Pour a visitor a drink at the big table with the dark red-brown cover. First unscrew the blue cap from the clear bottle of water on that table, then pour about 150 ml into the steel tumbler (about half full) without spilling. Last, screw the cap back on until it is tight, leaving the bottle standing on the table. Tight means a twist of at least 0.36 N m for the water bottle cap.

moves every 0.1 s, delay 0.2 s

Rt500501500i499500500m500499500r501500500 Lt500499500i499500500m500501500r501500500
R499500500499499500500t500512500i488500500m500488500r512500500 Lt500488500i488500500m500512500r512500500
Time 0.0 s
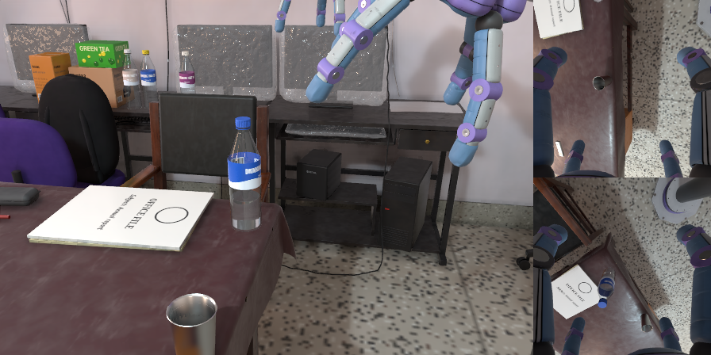C523 R534522518500600500507500400195t500390679i609500679m500609679r391500679 L537529381468591524583515553195t500610679i610500679m500390679r390500679

R498501499498497499500 L500500500500501500500i488500500m500512500r512500500
R496502498497495498500t500510499i489500499m500490499r510500499 L500500500499502500500t500490500i489500500m500511500r511500500
R494503496495492498500t500506499i491500499m500491499r509500499 L499500499499502500500t500494500i489500500m500511500r511500500
R493504495492488498500t500505500i496500500m500496500r504500500 L499500500499503500500t500495500i489500500m500511500r511500500
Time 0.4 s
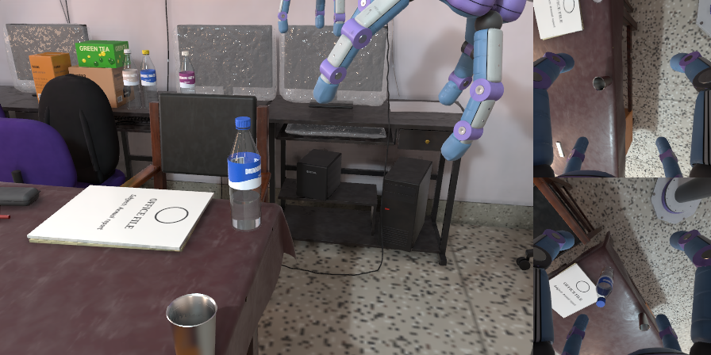C523 R533523517501600498510498401176t500402679i598500679m500598679r402500679 L537529381468592524584515552177t500598679i598500679m500402679r402500679

R491506495490486497500t500505500i496500500m500496500r504500500 L499499500499503500500t500495500i489500500m500511500r511500500
R489506495490486498500t500503501i487500501m500487501r513500501 L499499500499504500500t500493500i489500500m500511500r511500500
R489506494490485498500t500501500i498500500m500498500r502500500 L499500499498505501500t500492500i489500500m500511500r511500500
R489506494489485499500t500503501i494500501m500493501r507500501 L499500500498506501500t500492500i489500500m500511500r511500500
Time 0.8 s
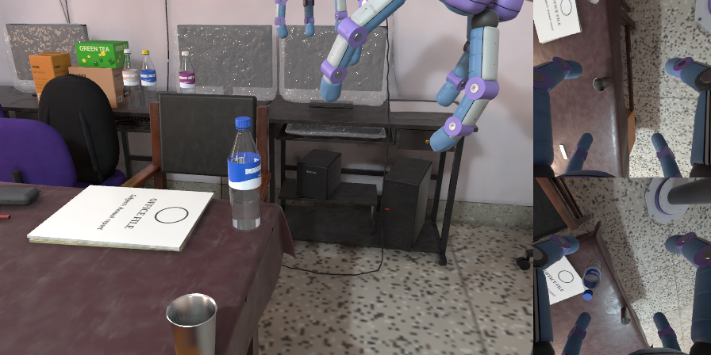C523 R530525515506599487527486405162t500409679i591500679m500591679r409500679 L536529381469592524586516548156t500591679i585500679m500415679r415500679

R489507495488486500500t500501500i505500500m500505500r495500500 L499499500498507500500t500491500i489500500m500511500r511500500
R489507496488486500500 L499498500498507500500t500491500i488500500m500512500r512500500
R488507496488486501500 L499499500497508500500t500491500i488500500m500512500r512500500
R488507496488487502500m500502499r498500499 L499499499497508501500t500491500i488500500m500512500r512500500
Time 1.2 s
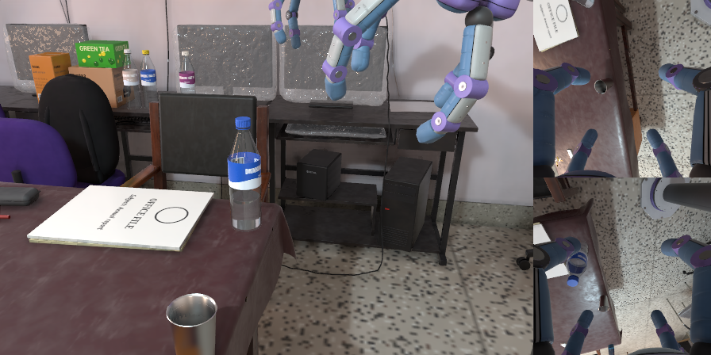C523 R526527512512595473547470417156t500411679i587500680m500587680r413500680 L536529380471592524590518539132t500580679i571500679m500429679r429500679

R488508496487487502500 L498499500498508501500t500489500i488500500m500512500r512500500
R488508497487487503500 L499499499498508500500t500489500i488500500m500512500r512500500
R489509497487488504500 L500499499498508500500t500488500i487500500m500513500r513500500
R488510497487488504500 L499499500498507501500t500488500i487500500m500513500r513500500
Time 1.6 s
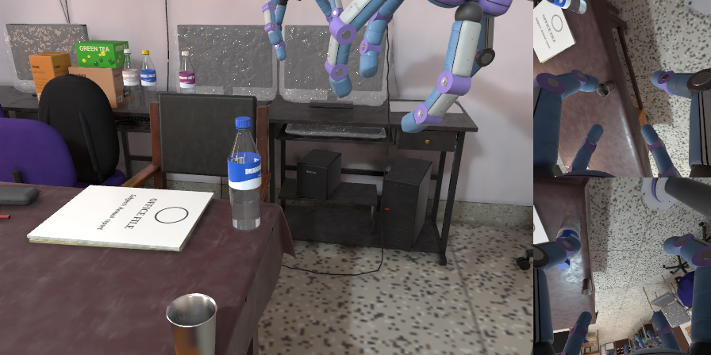C523 R521530511517589459563458435159t500411679i589500679m500590679r410500679 L536528380473593525594520528104t500567679i557500679m500443679r443500679

R487510498487488505500 L498499500497507501500t500487500i489500500m500511500r511500500
R488510498487489506500 L499498499497508500500t500487500i494500500m500506500r506500500
R487511498486490506500 L499498500498508500500t500487500i496500500m500504500r504500500
R487512499486490507500 L500499499498508501500t500496499i493500498m500507498r507500498
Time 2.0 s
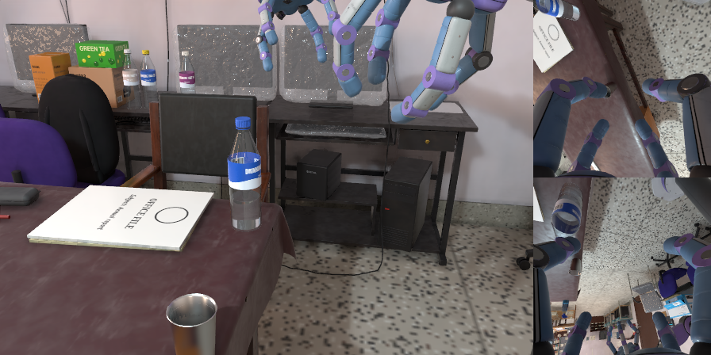C523 R516534509520581445576452457160t500411679i589500679m500590679r410500679 L535528380475594524596522516073t500551679i542500679m500458679r458500679

R487512500486491508500 L500499499498508501500t500489496i481500493m500519493r519500493
R487513500486492509500 L499499500498508500500t500497500i501500500m500499500r499500500
R487513501486492509500 L499499500498508500500
R487514501486493509500 L500499499498508500500
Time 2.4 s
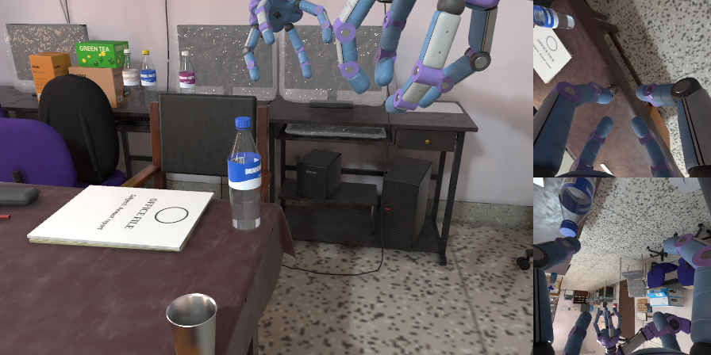C523 R511539508521571432586454479160t500410679i589500679m500590679r410500679 L535527380477594524597523504048t500538677i530500676m500470676r470500676

R487516500486494510500 L500498499498508501500
R488517501487494511500 L500498500498508501500
R488518502487495511500 L500499500498508500500
R487519503487496512500 L500500500499508500500
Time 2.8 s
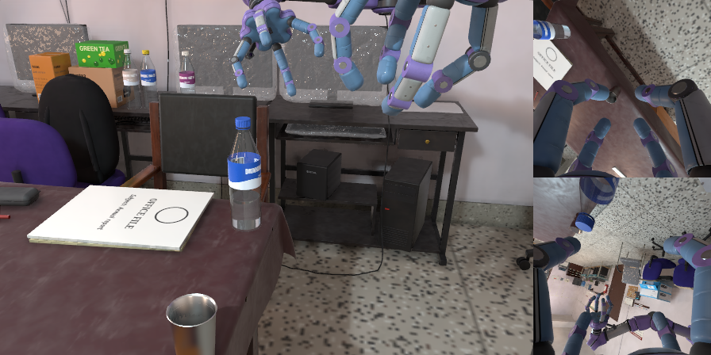C523 R506545508520558421593464497160t500410679i589500679m500590679r410500679 L535527379479595524597523491059t500540679i539500679m500461679r461500679

R488520503487497512500 L500499499499507500500
R489521503487497513500 L500498499498507501500
R489523503487498513500 L500498499498508501500
R490524504488499514500 L500499500498508500500
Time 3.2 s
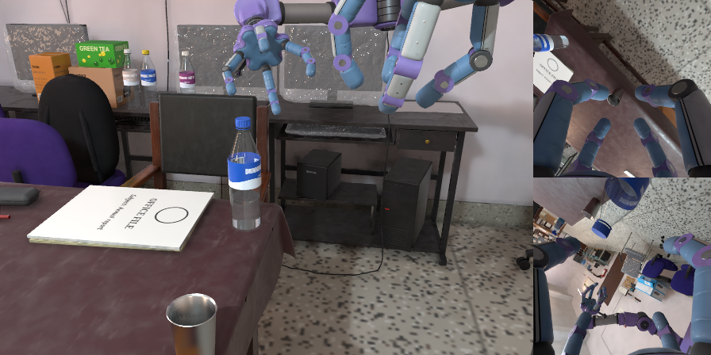C523 R501552509516545412598482509160t500410679i589500679m500590679r410500679 L535526379482595524595523480059t500540679i540500679m500460679r460500679

R490525504489500514500 L500499499499508500500
R490527505489501515500 L501499500499508500500
R491528504489502515500 L501499499499508501500
R493530505490503515500 L501498499498508501500
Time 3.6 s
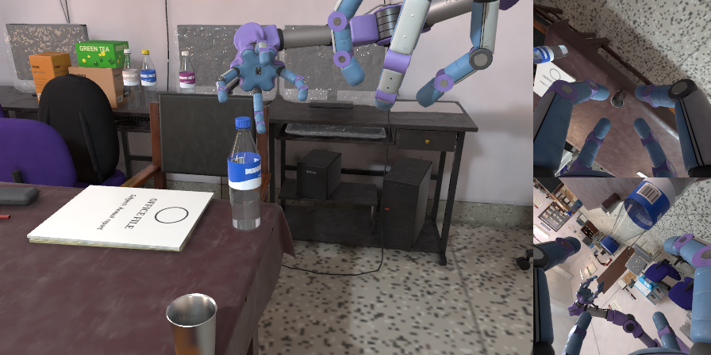C523 R496562511510532406599505512160t500410679i589500679m500590679r410500679 L535526379484596524592523468059t500540679i540500679m500460679r460500679

R494531505491503515500 L501498499498508500500
R495533505492504516500 L500499500499508500500
R496535505492505516500 L500499500499508500500
R498536506493506516500 L501499499499507500500
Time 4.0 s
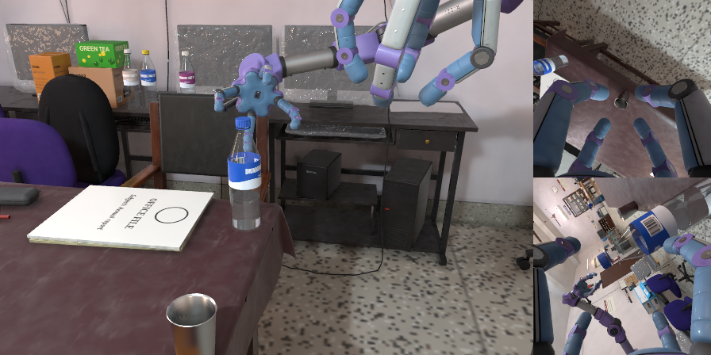C523 R493574512501519402595529507160t500410679i589500679m500590679r410500679 L536525379487596523587523456059t500540679i540500679m500460679r460500679

R499538506494507516500 L501498499499506501500
R500540505496508516500 L501499499499505501500
R502541505497509516500 L501500500499505500500
R503538504498508514500 L500500500500504500500
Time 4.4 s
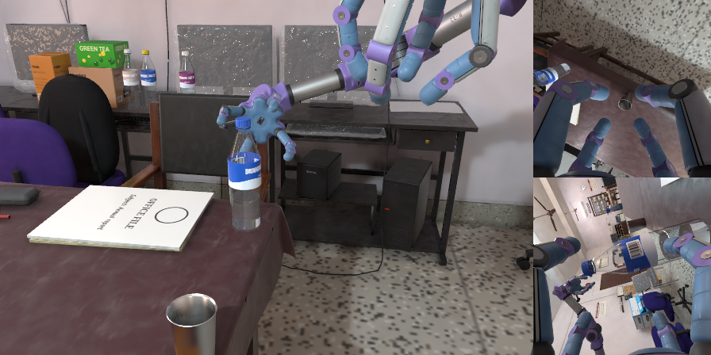C523 R492590515489508401586552495160t500410679i589500679m500590679r410500679 L536525379488596523582523447059t500540679i540500679m500460679r460500679

R504534504498507512500 L500499500500503500500
R504526502499506510500 L500499499500502500500
R503519502500505507500 L501500500499502500500
R502511501
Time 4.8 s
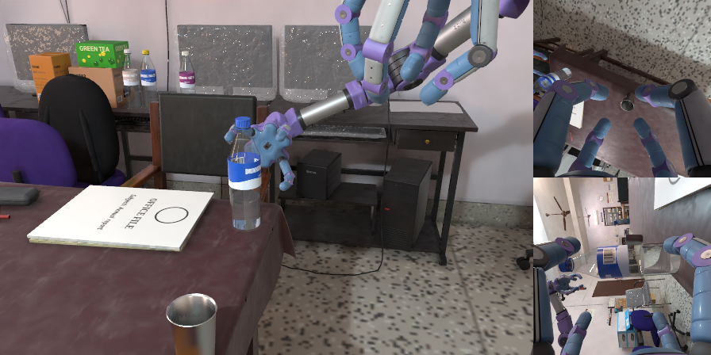C523 R493605517478501403572567484160t500410679i589500679m500590679r410500679 L536525378489597524579523443059t500540679i540500679m500460679r460500679

L500500500
hold
hold
L500500500500502501500
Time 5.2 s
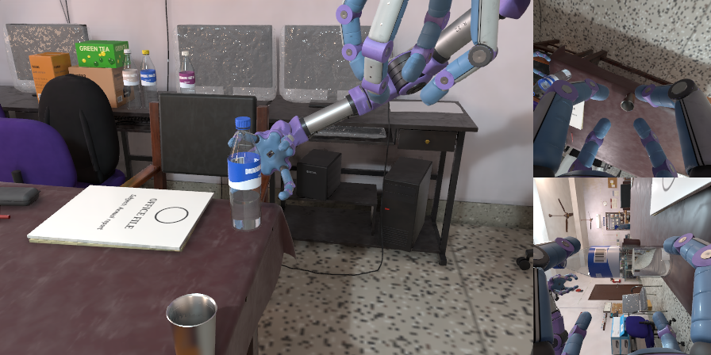C523 R493609517474500403568571482160t500410679i589500679m500590679r410500679 L537525378490597523578522442059t500540679i540500679m500460679r460500679

R499500497 L500500500499515503500
R497500492 L500500500497528506500
R495500485 L500500500496534508500
R493499480 L500500500496536509500
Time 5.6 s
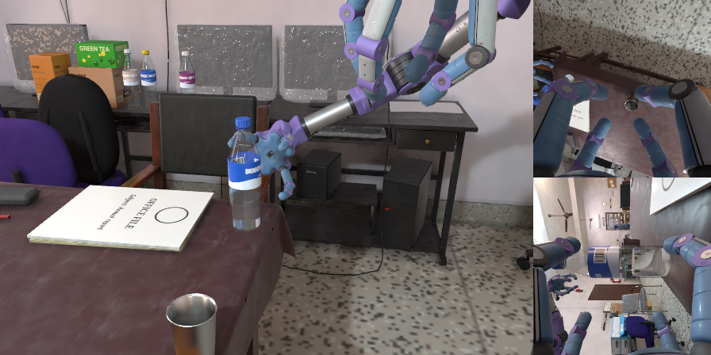C523 R493609516474500403569570482160t500410679i589500679m500590679r410500679 L537525378490597523568524431059t500540679i540500679m500460679r460500679

R492499475 L500500500496536509500
R491500471501500501500 L499500500496536509500
R492500469 L499500500496536508500
R492500469 L500500500496535508500
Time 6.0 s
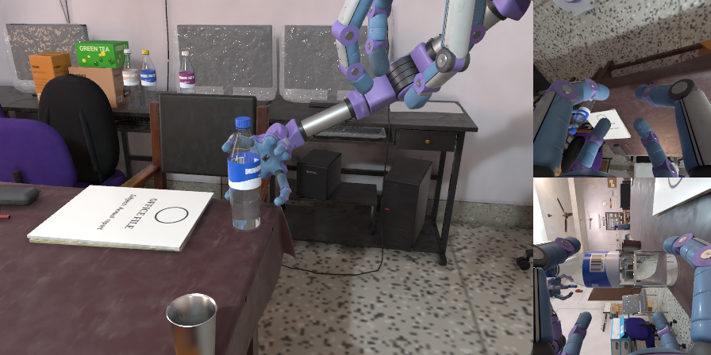C523 R490609507475500403569570482160t500410679i589500679m500590679r410500679 L537525378490597523520525405059t500540679i540500679m500460679r460500679

R492500469 L500499500496535509500
R491500469t500506499i496500499m500494500r506500500 L500500500497536509500
R492500470 L500500500497536509500
R492500471t500504500i496500500m500494500r506500500 L500500500496535509500
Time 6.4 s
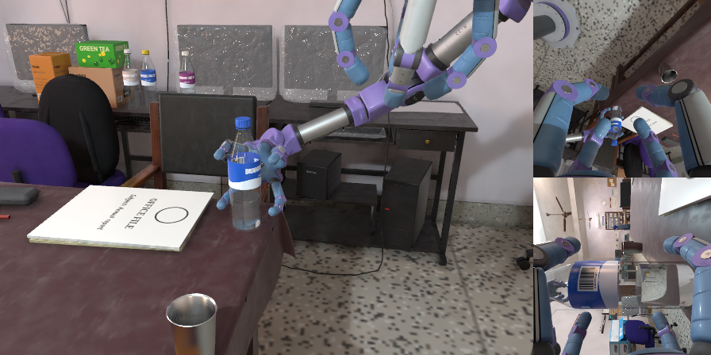C523 R487609494475500403568571482159t500411679i589500679m500590679r410500679 L536525378490597523467518408059t500540679i540500679m500460679r460500679

R493500474t500501500i495500500m500494500r506500500 L500500500496535509500
R494500476i494500500m500494500r506500500 L500500500496535508500
R495500482t500502500i495500500m500494500r506500500 L500500500496536508500
R496500486t500503500i495500500m500494500r506500500 L499500500496536509500
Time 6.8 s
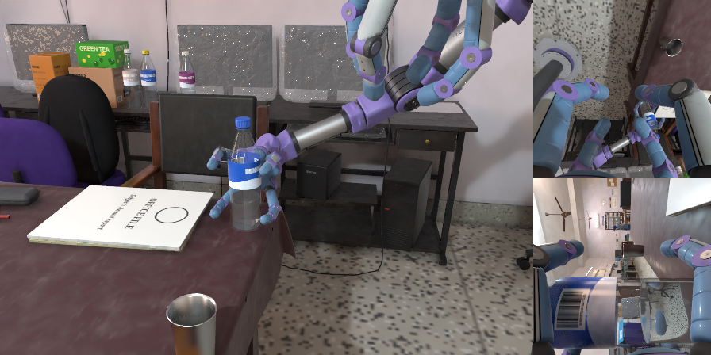C523 R483609482475500403568571482146t500416679i583500679m500582679r418500679 L537525378490597523423507437059t500540679i540500679m500460679r460500679

R497500491t500504500i495500500m500494500r506500500 L500500500496535509500
R499500495t500504500i495500500m500494500r506500500 L500500500496535509500
R500500498t500504500i495500500m500495500r505500500 L500500500496536508500
Rt500504500i495500500m500495500r505500500 L500500500496536508500
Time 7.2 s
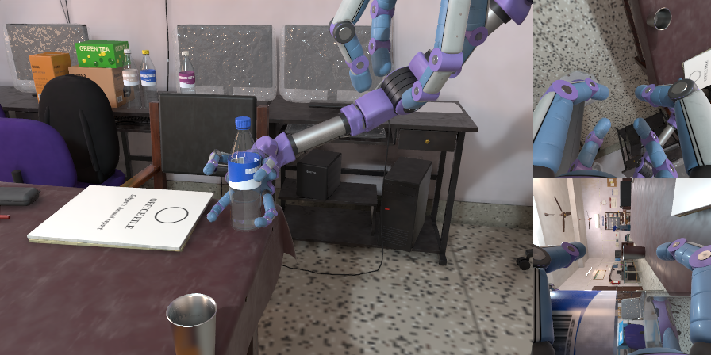C523 R482608476475500403568571482135t500420679i577500679m500574679r426500679 L537525378490597523401493485059t500540679i540500679m500460679r460500679

Rt500504500i495500500m500495500r505500500 L500500500496535509500
Rt500505500i495500500m500495500r505500500 L500500500497533508500
Rt500505500i495500500m500495500r505500500 L500500500498521505500
Rt500505500i495500500m500495500r505500500
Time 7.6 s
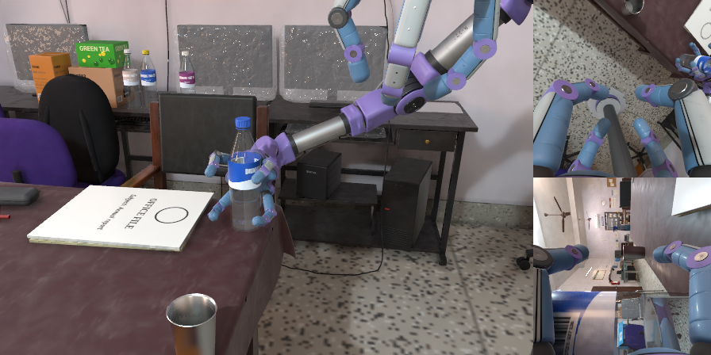C523 R482608476474500403568571482124t500425679i571500679m500569679r432500679 L537525378489597522409481537059t500540679i540500679m500460679r460500679

R500500500t500505500i495500500m500495500r505500500 L500500500500501500500
Rt500505500i495500500m500495500r505500500
Rt500505500i495500500m500495500r505500500
Rt500505500i495500500m500495500r505500500
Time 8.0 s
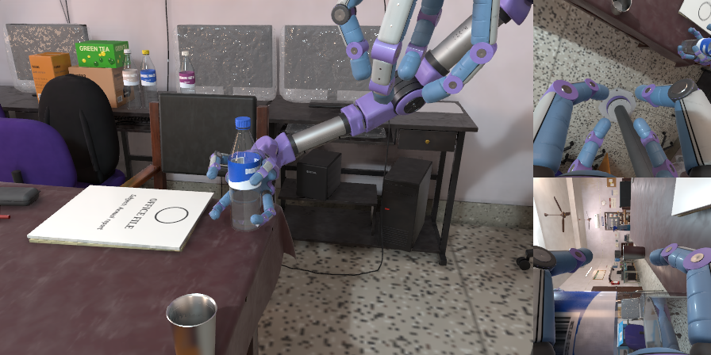C523 R482608476474500403568571482111t500432679i565500679m500563679r437500679 L537525378490597523415479549059t500540679i540500679m500460679r460500679

Rt500505500i495500500m500495500r505500500
Rt500505500i495500500m500495500r505500500
Rt500505500i495500500m500495500r505500500
Rt500505500i495500500m500495500r505500500
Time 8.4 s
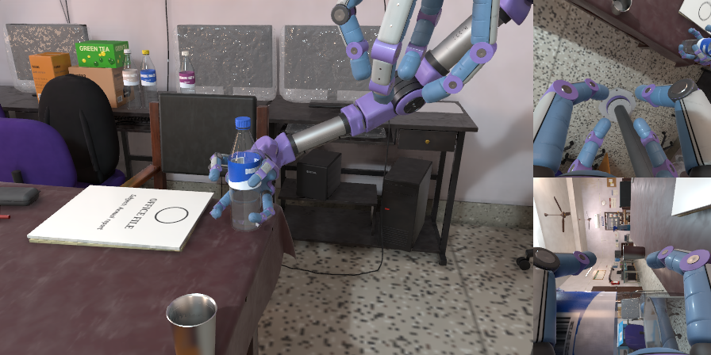C523 R482608476474500403568571482099t500438679i559500679m500557679r443500679 L537525378490597523415480548059t500540679i540500679m500460679r460500679

Rt500505500i495500500m500495500r505500500
Rt500504500i495500500m500496500r504500500
Rt500504500i495500500m500496500r504500500
Rt500504500i495500500m500496500r504500500
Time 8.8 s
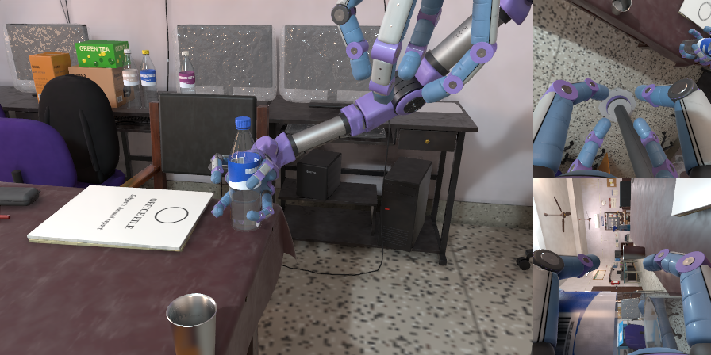C523 R482608476474500403568571482087t500444679i553500679m500551679r449500679 L537525378490597523415479548059t500540679i540500679m500460679r460500679

Rt500504500i495500500m500496500r504500500
Rt500504500i495500500m500496500r504500500
Rt500504500i495500500m500496500r504500500
Rt500504500i495500500m500496500r504500500
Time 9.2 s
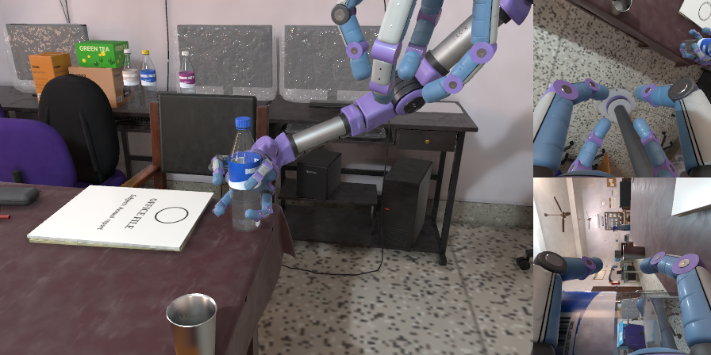C523 R482608476474500403568571482077t500449679i547500679m500546679r454500679 L537525378490597523415480548059t500540679i540500679m500460679r460500679

Rt500504500i495500500m500496500r504500500
Rt500504500i495500500m500496500r504500500
Rt500504500i495500500m500496500r504500500
Rt500504500i495500500m500496500r504500500
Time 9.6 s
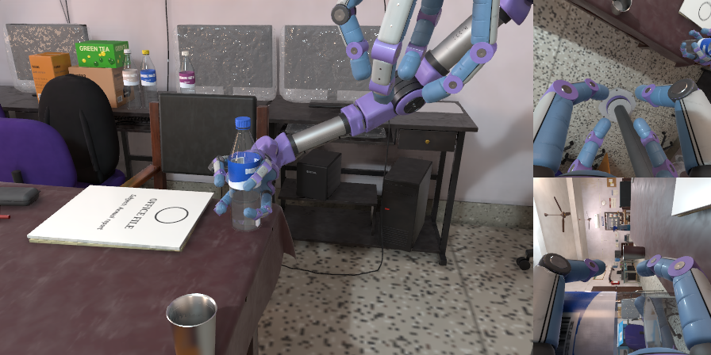C523 R482608476474500403568571482067t500455679i542500679m500542679r458500679 L537525378490597523415480548059t500540679i540500679m500460679r460500679

Rt500504500i495500500m500501500r504500500
Rt500504500i495500500r504500500
Rt500504500i495500500m500502500r504500500
Rt500504500i495500500r499500500
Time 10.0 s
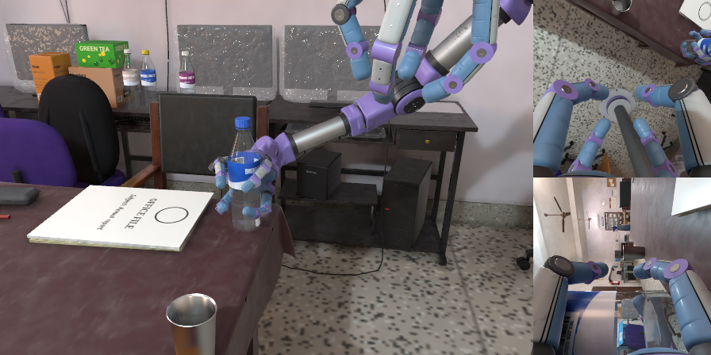C523 R482608476474500403568571482060t500460678i536500679m500539679r463500679 L537525378490597523415479548059t500540679i540500679m500460679r460500679

Rt500504500i495500500
Rt500504500i499500500
Rt500504500i501500500
Rt500504500
